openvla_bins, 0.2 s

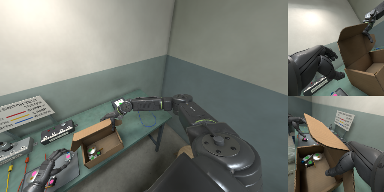R -228 194 602, -24 94 25, -96 -28 10, 64, tips 15 3 106, 17 81 105, 3 79 105, -10 75 102, -23 77 91. L -391 310 486, 24 0 97, 13 99 -3, 48, tips 12 -9 105, 18 -69 105, 3 -70 105, -11 -70 102, -23 -71 92. Base. Camera 1503, 0 -77 -64

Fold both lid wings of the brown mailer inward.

130 129 131 126 125 130 205 127 127 127 128 128 128 128 128 128 128 128 128 128 128 128 128 128 128 128 128 128 154 128 128 128 128 128 128 128 128 128 128 128 128 128 128 128 128 128 128
